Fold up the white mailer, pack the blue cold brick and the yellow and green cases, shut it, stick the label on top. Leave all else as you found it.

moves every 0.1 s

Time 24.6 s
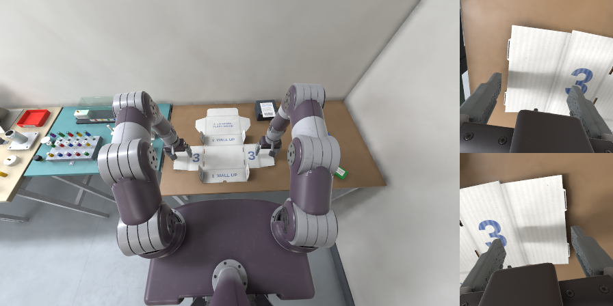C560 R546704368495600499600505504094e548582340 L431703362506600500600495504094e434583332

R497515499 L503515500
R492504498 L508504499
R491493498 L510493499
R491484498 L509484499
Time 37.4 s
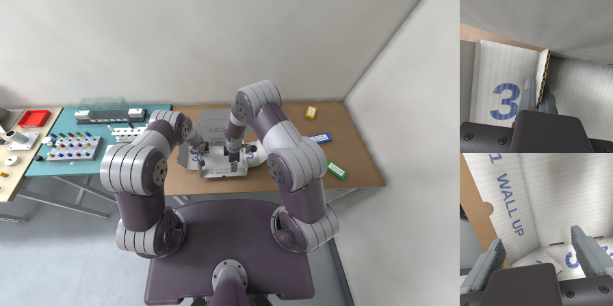C560 R503692349500600497495503600094e515570327 L460706371499596529600499505007e456589323

R543500497
R538502501
R523500509500500499500
R509498515501500499500 L500502498
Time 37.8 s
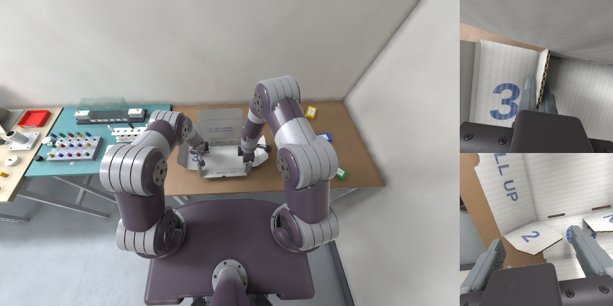C560 R517692350500600497495503600094e524569329 L459706371499596529600500505007e456589322

R501496518502500499500
R499494520503500500500
R499495521
R499498521
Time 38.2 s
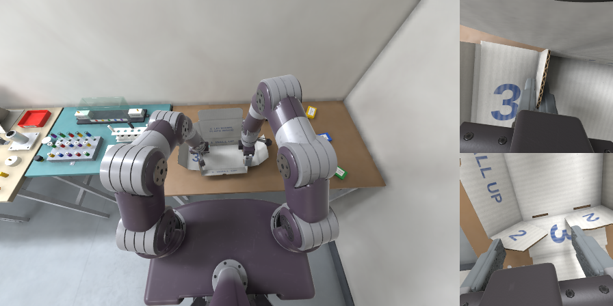C560 R517690357500600499495501600094e526569331 L459706371499596529600500505007e456589323

R500502521
R500505521502500500491
R500507517
R499509512502500500483
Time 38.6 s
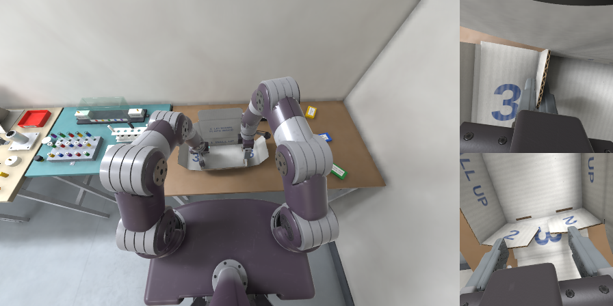C560 R517690366500600499495501600085e526573333 L459706371499596529600500505007e456589323

R498512507
R498512503
R499511498
hold
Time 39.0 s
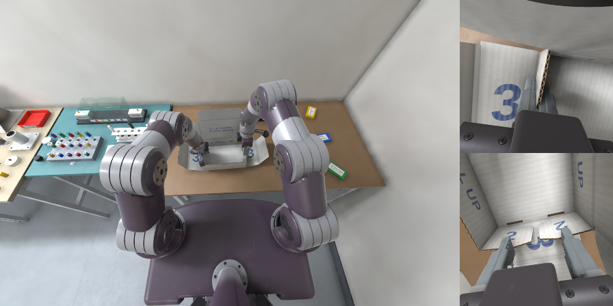C560 R516692370500600500494500600067e525576335 L459707371499596529600500505007e456589323

hold
L500501500500500500521
L500499501499500500500
L499490499496500500500
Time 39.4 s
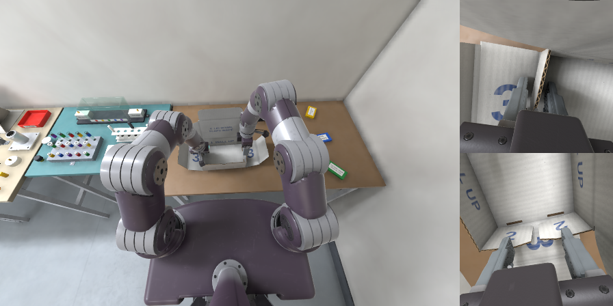C560 R516692371500600500494500600068e525576335 L459707371499596529600499505028e456589324

L498478495493500500500
L497473493492499500500
L495473492491499499500
L487471489489499499500e489469509
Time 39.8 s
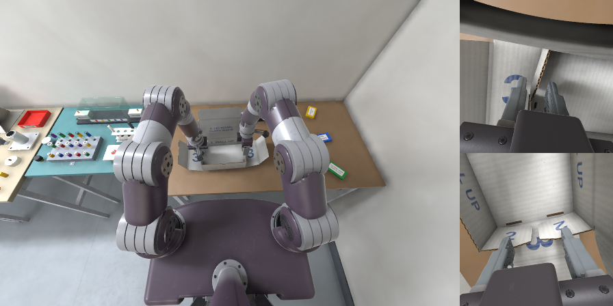C560 R516692370500600501494499600068e525575334 L458697369499598519600500506028e455575333

Re499505505 L475467485488498499492e490483498
L461472486490499498500e469480489
L446482490493499499495e460489493
L439489491495499499500e458495494
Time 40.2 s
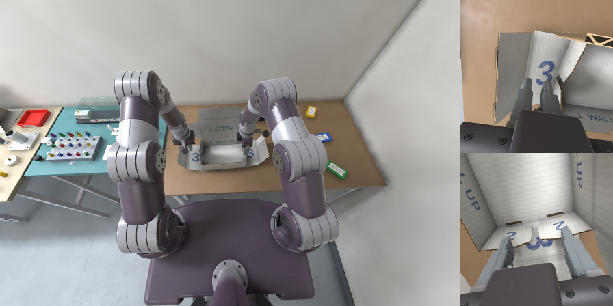C560 R516691370500600501495499600068e525574335 L442685364500600505600500508015e443566330

L439491492496500500496e459498493
L450502492496500500500e467507497
L465516494e476518504
L482530497e486527511
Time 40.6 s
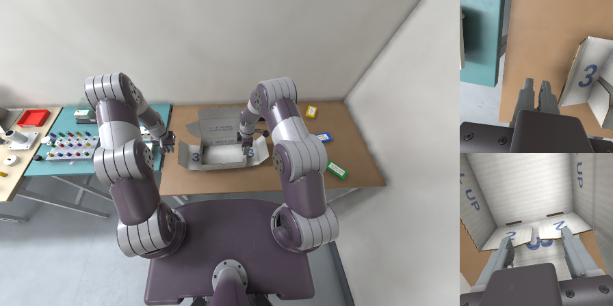C560 R516691370500600501495499600068e526574335 L421687361501600500600499508011e429568329

R501509495 L496538500e494532514
L509528500500500501500e504524512
L520510501e513509507
L530499503e521499505
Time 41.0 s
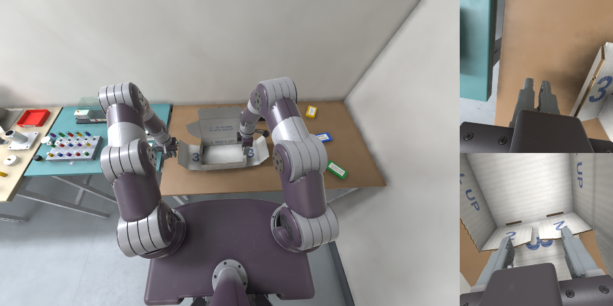C560 R516691370501600501495499600067e526574335 L424698362501600500600499509011e430577334

L536497503500500501503e525497504
L536492503e526493502
L533486502500500500504e523489498
L531481502e521486496
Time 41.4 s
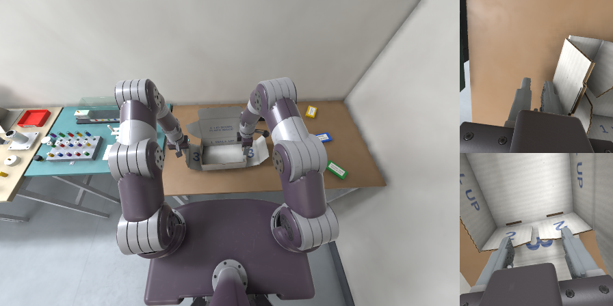C560 R516691370500600501495499600068e525574335 L438695363500600500600500509017e441574334

L530481502500500499509e520486495
L530486502e520490496
L529491503500500500517e519495498
L527496502e518499499
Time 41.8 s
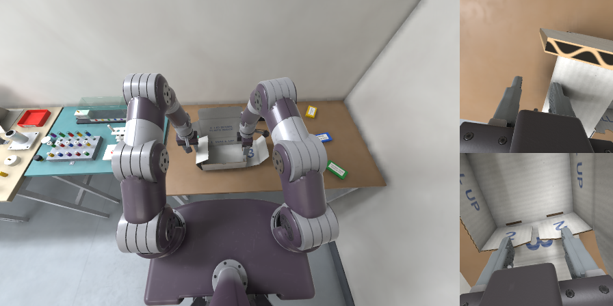C560 R516691371500600501495499600068e525574335 L450688364500600500600500509043e449569333

L525500502500500500518e516503501
L522505502e514506502
L519508502500500499505e512509504
L515511501e510510504
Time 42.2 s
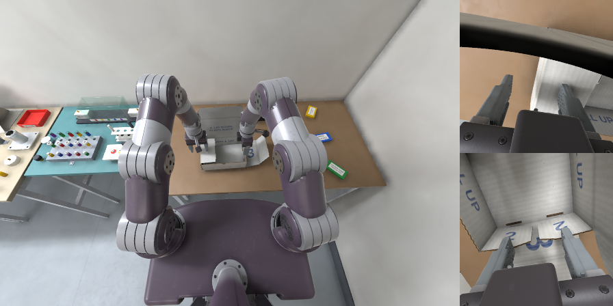C560 R516691371500600501495499600068e525574335 L459689365500600500600500509065e456570333

L511512501501500500479e508511505
L505512502505500500500e503508503
L498511503510500499466e498504501
L495511504515500498500e495504501
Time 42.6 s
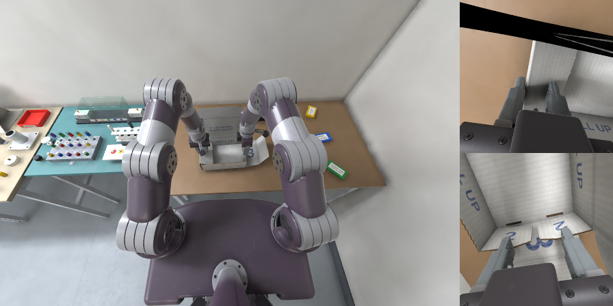C560 R516691371500600501495499600067e525574335 L461694366501600507600499509029e457573334

L495512506518500498494e496505501
L496514507520500500500e500512503
L497515507521500501491e503518505
L497514506519499504500
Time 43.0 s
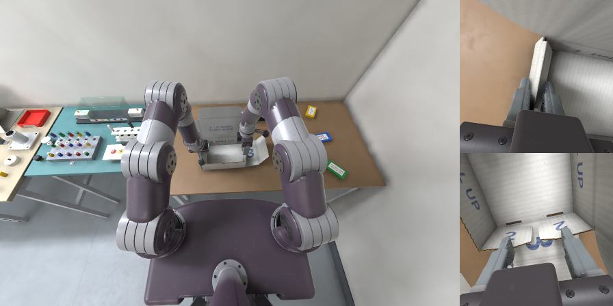C560 R516691371500600501495499600068e525574336 L460698369502594535600494508018e457576335

L498516505515499505491
L498516503509499505491
L499518502504499504496
L500520501501499503500
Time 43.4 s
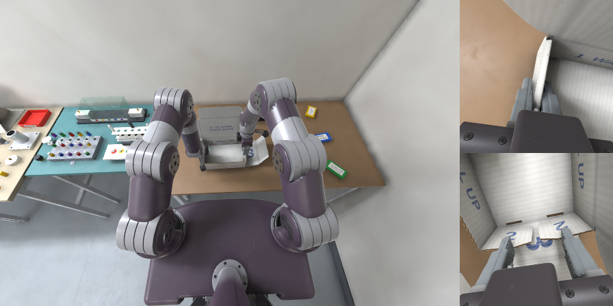C560 R516691371500600501495499600068e525575337 L459700371497587549600498508014e460582337

L500522500500499501495
L501523500
L501524500
L501521500
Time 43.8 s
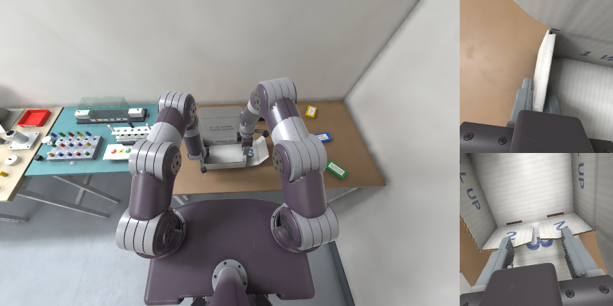C560 R516691371500600501495499600068e525574336 L459704371496586550600500508014e461586338

R500501501500500500500 L500500502500500500500
L500500502500500501508
hold
R501501498
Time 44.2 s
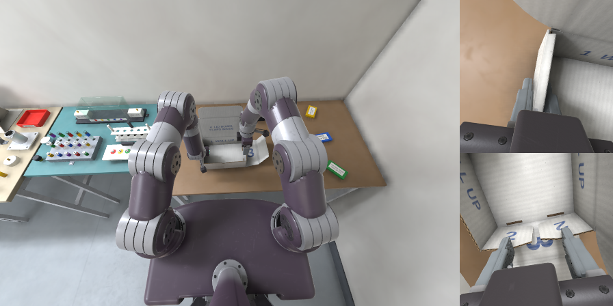C560 R516691370500600501494499600068e525574335 L459704370496586550600500508013e460585336

hold
L500500499501500500506
R500501498 L500502499
L500504499
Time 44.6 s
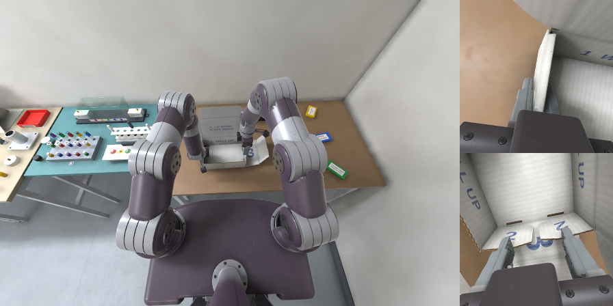C560 R516691371500600501495499600068e525574335 L459705370496586550600500508013e460586336

L500506499
L500508499
L500510499
L500511499
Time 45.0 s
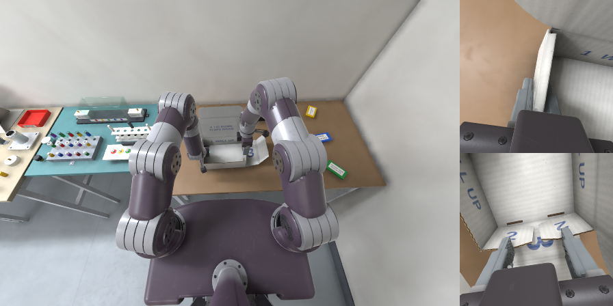C560 R516691371500600501494499600068e525574336 L459705371496586550600500508013e460586337

L500511499
hold
hold
L500510499
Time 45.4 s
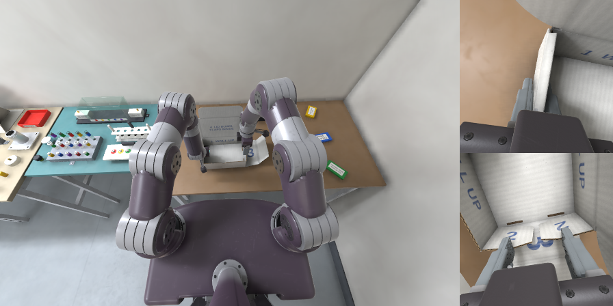C560 R516691371500600501494499600068e525574336 L459705371496587550600500508013e460586337

hold
hold
hold
L500512499
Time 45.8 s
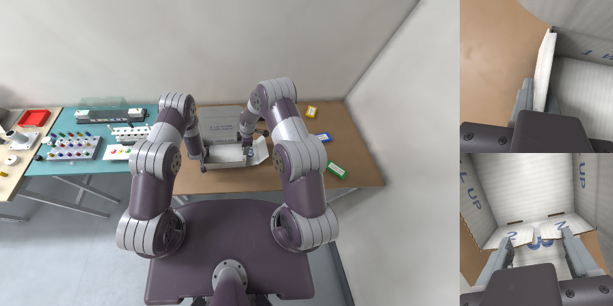C560 R516691371500600501494499600069e525574336 L459705371496587550600500508013e460586337

L500514499
L500514499
hold
hold
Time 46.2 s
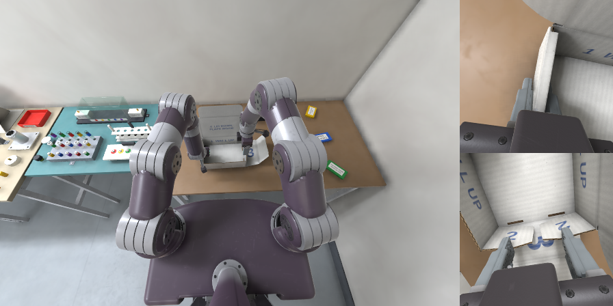C560 R516691371500600501495499600069e525574336 L459706371496587549600500508014e460587338

hold
hold
R507493499500506500493 L500510499
R515484498500514500476 L500508499
R527483498500526500500 L500507499
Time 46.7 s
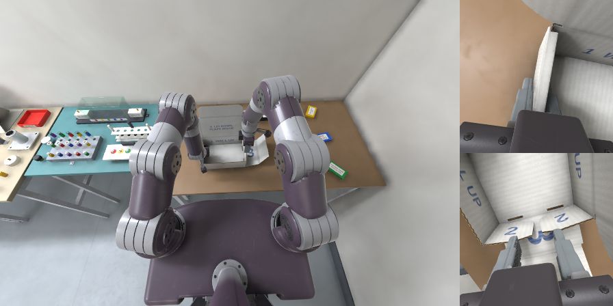C560 R519688370500600501504499600044e527571334 L459706370496587549600500508013e460587337

R537487498500536500489 L500506499
R541491500500541500500
R539493501499542500492
R536495502499542500500
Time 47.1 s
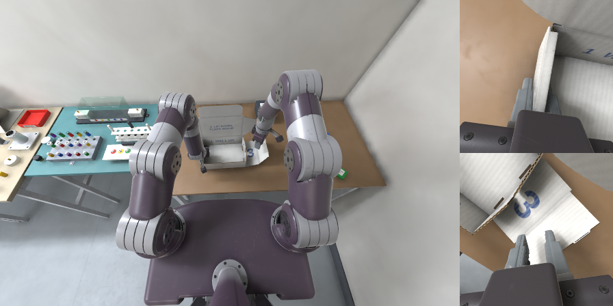C560 R535684370500600500558500582025e538567334 L459706370496587549600500508013e460587337

R535496504500541499492
R534497505500541499500
R532499504500540500494
R528506504500536500500
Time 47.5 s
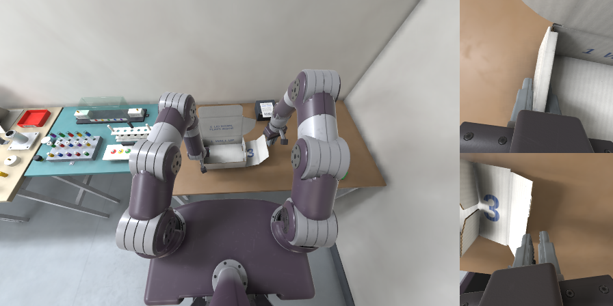C560 R550683372499600500594500534011e548567334 L459706370496587549600500508013e460587337

R523515503499529499500
R514529501500516499500
R504538500
R492530499
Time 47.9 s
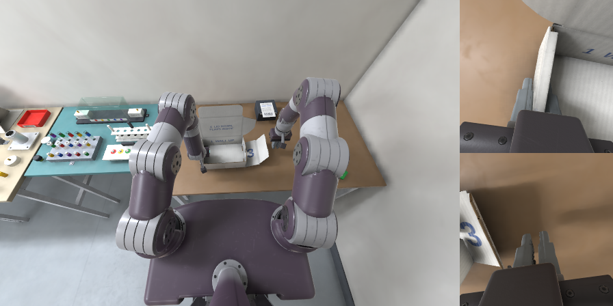C560 R556694373500600500600500507011e552577338 L459706370496587549600500508013e460587337

R482515498500500500500
R471504498
R465498497501500500503
R465492497
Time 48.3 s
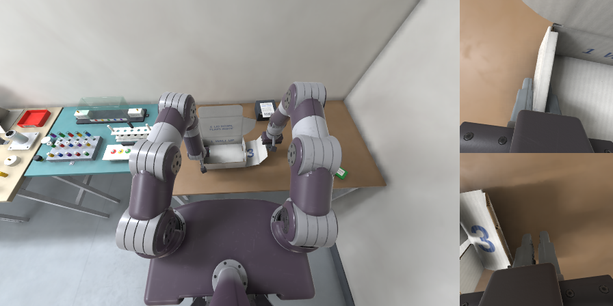C560 R548698373500600500600500507011e545579339 L459706370496587549600500508013e460587337

R467487497500499500506
R468483498
R469482498500500500508
R470485498
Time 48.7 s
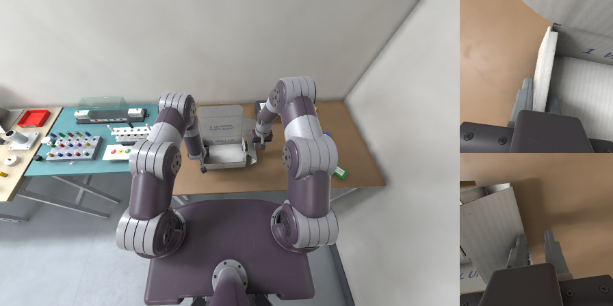C560 R532691372500600500600500507024e536573336 L459706370496587549600500508013e460587337

R470490498500500500517
R472495499
R475500499500500501518
R478504499
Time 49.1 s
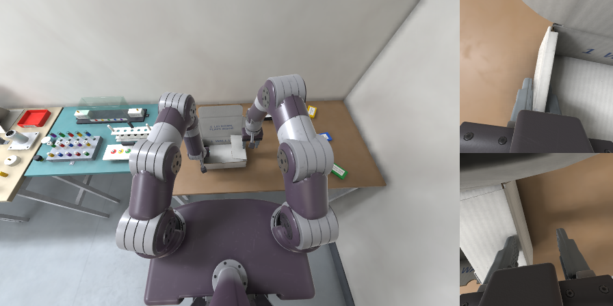C560 R521688371500600500600500507059e529571335 L459706371496587549600500508014e460587337

R481508499500500500507
R484511499
R488512499501500500481
R495512500504499501500
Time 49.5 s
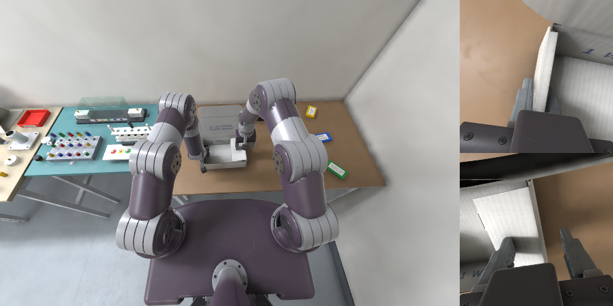C560 R515691371500600500600500507065e524575335 L459706370496587549600500508013e460587337

R502512502508500503473
R504511505514500504500
R503512506519500505490
R503514507521500503493
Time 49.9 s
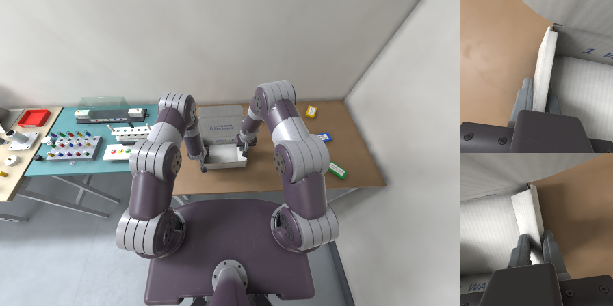C560 R514696373494598520600504507021e525576335 L460706371496587549600500508013e460587337

R503515507521500502494
R504517507518500499500
R503515505515501497491
R502514503510501497500
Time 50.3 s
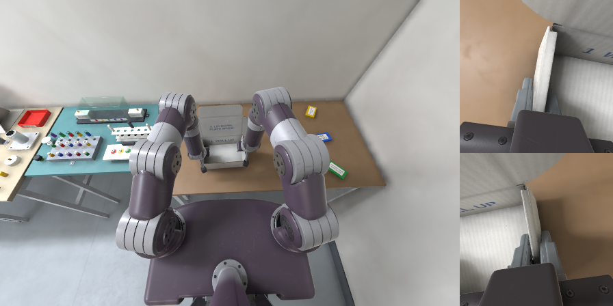C560 R515700376494589545600503508015e523581335 L459706371496587549600500508013e460587338

R501514502505501497500
R501514501
R501513500500500499494
R501513500
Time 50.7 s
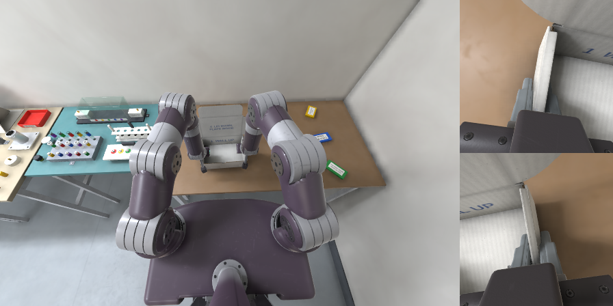C560 R515702376496587550600501507014e522584335 L459706371496587549600500508013e460587338

R501516500
R500518499
R500518499
R500517499499501500507
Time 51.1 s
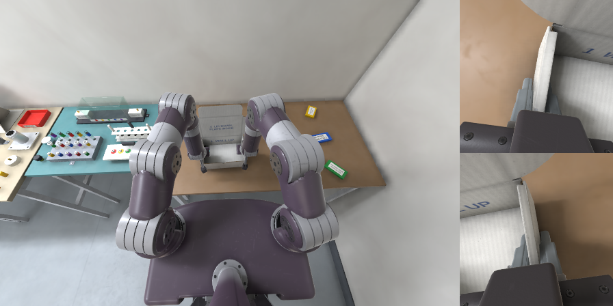C560 R515705376496586550600500508014e521587336 L459706371496587549600500508013e460587338

R500515499499501500505
R500515499
R500514500
hold
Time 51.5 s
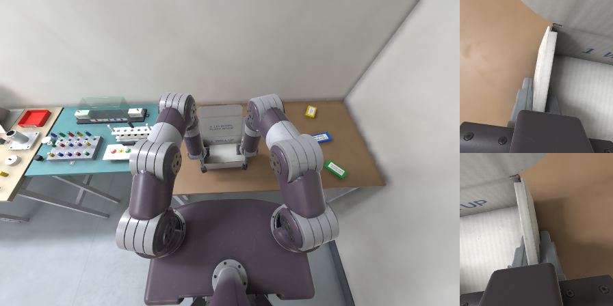C560 R515706376496587549600500507014e521587336 L459706371496587549600500508013e460587338

hold
hold
hold
hold
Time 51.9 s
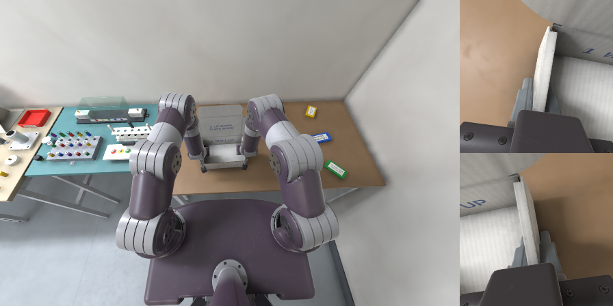C560 R515706376497587549600500507014e521588336 L459706371496587549600500508013e460587338

R500506499501500500516 L500502500502500500517
R500498498501500501522 L500497499501501500523
R499487497498499503500 L501487498498502497500
R499476496493499505505 L501476496494502495504
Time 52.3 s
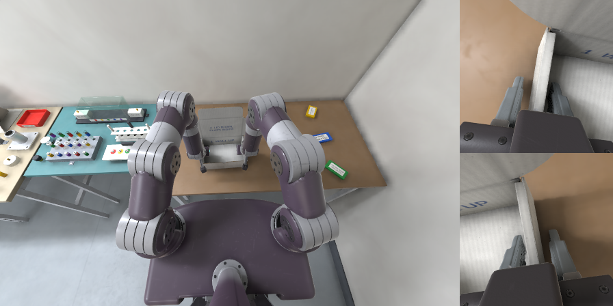C560 R515704374495588546600502507036e522584333 L460704369498588547600498507036e459584335

R501466492485499502500 L501466491486501496500
R502461489478499499509 L501461489478501498510
R502459491474499496500 L500458491473501500500
R502461493474500494510 L499460493473500502510
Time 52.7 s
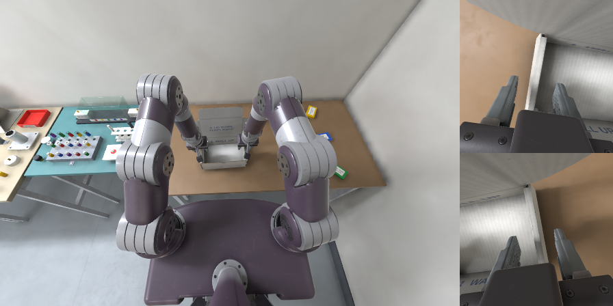C560 R515689371494598520600504508050e526569331 L460688366502598521600496506050e456567331

R502471497480500495500 L499471496480500502500
R501483499488500497500 L500483498488500501500
R500493499 L500493498494500501500
R500497499498500499500
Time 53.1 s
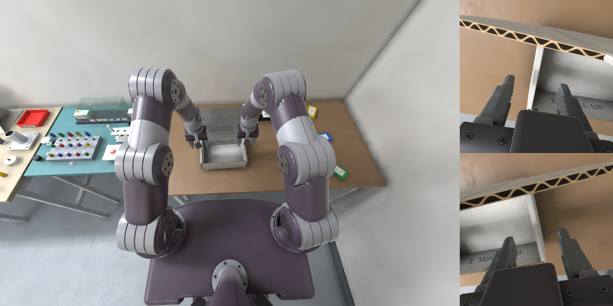C560 R516680370499600500600501507060e527566330 L460680365500600501600500507060e456563328

R500499498
hold
hold
hold
R524503490501512500507 L474499493
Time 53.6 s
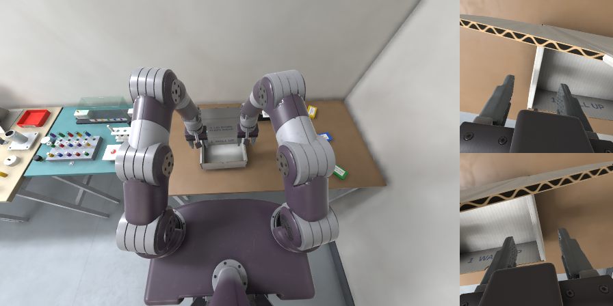C560 R516680370500600499600500507060e526566330 L460680365500600500600500507060e456563329

R549506480501524500514 L449499486
R558507476500529500500 L439499483
R559507476499530500506 L440499483
R559507476500530499500 L448499485
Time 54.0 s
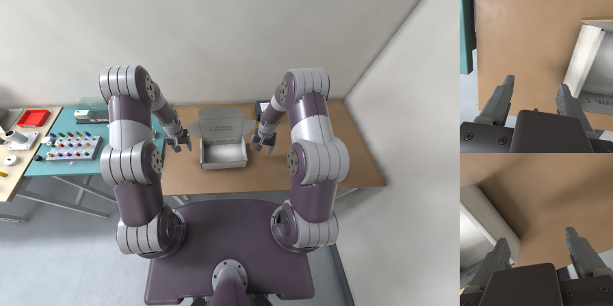C560 R538683362499600500595501469080e541564330 L437680359500600501600500507060e440561327

R560507477500530499507 L459499489
R560508476500530499500e543501499 L477499493e487501497
R560508477500530499500e525501500 Le494500501
R560508477500530499500e544505493 Le500500502
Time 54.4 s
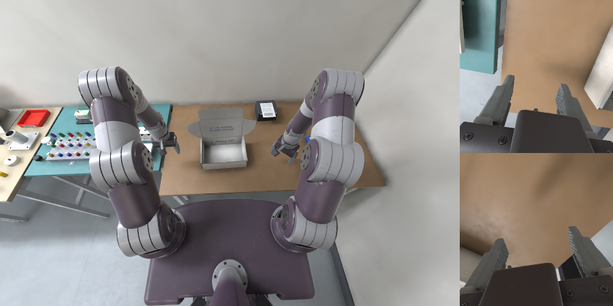C560 R563688352500600500573500431087e558565328 L426680356500600500600500507060e433561325

R560507477500530500500 L500500499
R560508476500530500500
R560507476500530499500
R559507476499530499500
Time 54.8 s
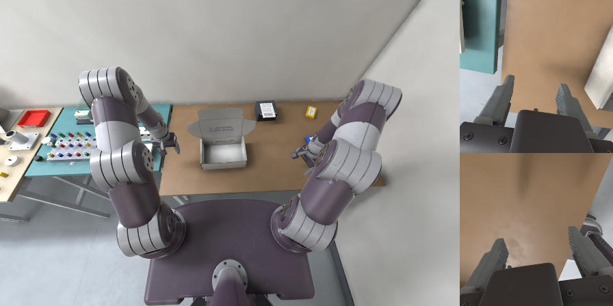C560 R589691343499600500536501407087e577568322 L425681356500600500600500507060e432561325

R559507477499530499500
R560508477500530498500
R556507478500527498500
R535504485499517499500
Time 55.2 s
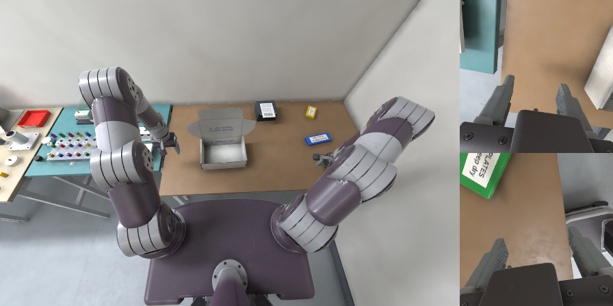C560 R613695334499600500495500400087e593573314 L425681356500600500600500507060e432561325

R513501494499507499500
hold
hold
hold
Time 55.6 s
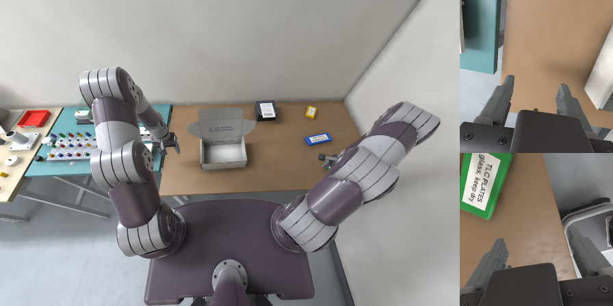C560 R617695333499600499488499401087e595574313 L425681357499600500600500507060e432561325

hold
B501497504
B505487515
B510473531
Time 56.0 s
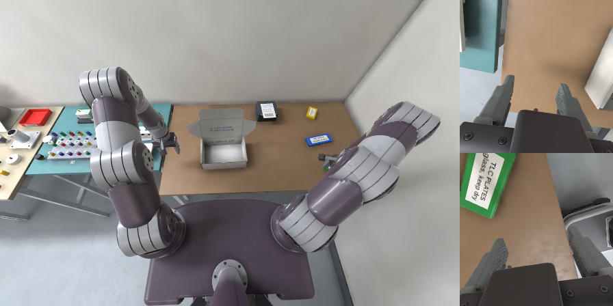C560 R617694333500600500489500401087e597574314 L426681357500600500600500507060e434561326

B515461546
B519452557
B522446563
B523444565
